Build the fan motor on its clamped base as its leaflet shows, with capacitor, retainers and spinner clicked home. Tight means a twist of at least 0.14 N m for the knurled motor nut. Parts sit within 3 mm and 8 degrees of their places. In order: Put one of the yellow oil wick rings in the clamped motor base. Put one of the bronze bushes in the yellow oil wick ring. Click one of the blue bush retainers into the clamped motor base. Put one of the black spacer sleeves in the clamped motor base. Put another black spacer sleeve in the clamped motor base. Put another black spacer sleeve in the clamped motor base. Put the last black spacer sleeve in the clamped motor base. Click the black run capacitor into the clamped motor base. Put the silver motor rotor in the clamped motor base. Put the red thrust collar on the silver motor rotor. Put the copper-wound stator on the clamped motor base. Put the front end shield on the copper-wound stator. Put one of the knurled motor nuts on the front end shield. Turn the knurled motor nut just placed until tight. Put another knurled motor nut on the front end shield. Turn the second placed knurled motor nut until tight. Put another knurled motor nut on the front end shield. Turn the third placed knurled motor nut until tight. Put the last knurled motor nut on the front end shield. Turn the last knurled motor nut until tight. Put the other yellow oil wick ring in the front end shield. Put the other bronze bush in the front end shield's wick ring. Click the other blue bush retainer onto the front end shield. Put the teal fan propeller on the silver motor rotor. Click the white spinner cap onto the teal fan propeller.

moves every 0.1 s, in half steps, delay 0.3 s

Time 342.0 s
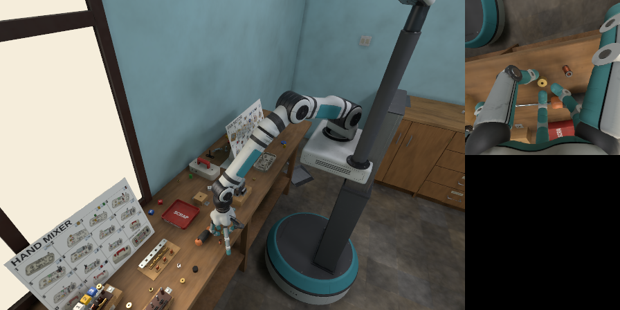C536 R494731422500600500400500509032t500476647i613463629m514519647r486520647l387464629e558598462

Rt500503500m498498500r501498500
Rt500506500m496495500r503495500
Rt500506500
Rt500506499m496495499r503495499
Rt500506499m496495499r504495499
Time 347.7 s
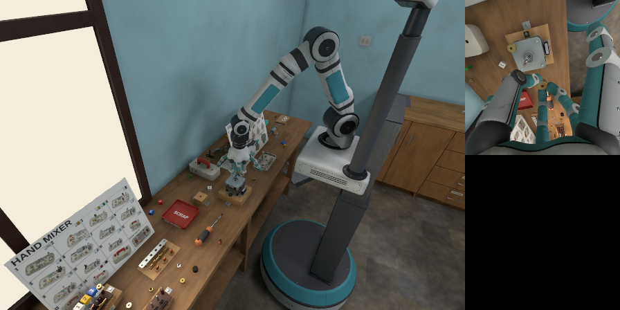C536 R510687472500600500488500401015t500485646i597468641m509512646r490513646l402468640e578549483

R505522504
R503550503
R502556501
R502544501
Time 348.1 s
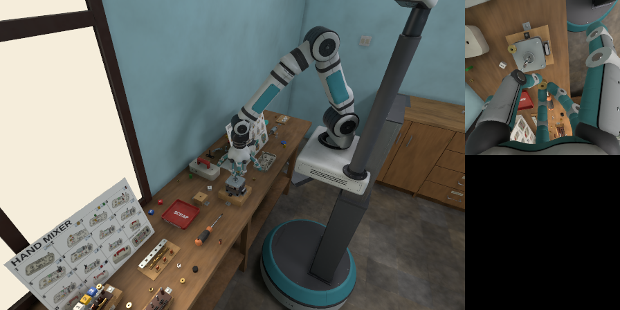C536 R510687472500600500488500401015t500485646i597468641m509512646r490513646l402468640e578548483

R502534501
R502526501
R504514501
hold
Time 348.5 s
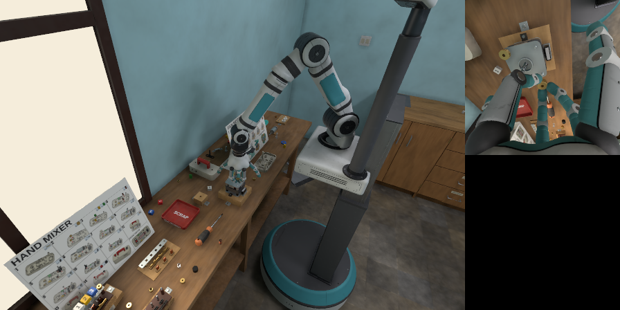C536 R510698473500600500488500401015t500485646i597468641m509512646r490513646l402468640e571553482

hold
hold
R503500499
R503502499t500503499m497498498r502496498
R503506499
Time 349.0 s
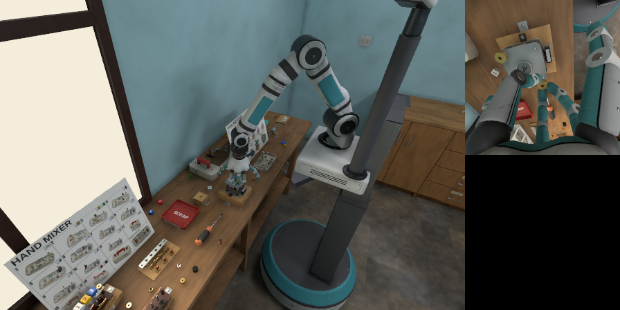C536 R510701473500600500488500401015t500485646i597468641m509512646r490513646l402468640e568555482

R503508499
R502508501
R502506501
R504506501
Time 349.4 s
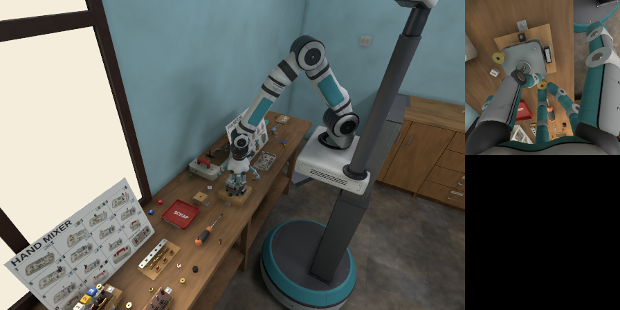C536 R510703472500600500488500401015t500485646i597468641m508512646r490512646l402468640e567555482

R504506501t500503499m499499500r502498499
Rt500501500r501499500
Rt500499500m500500499r500501500
Rm500500499
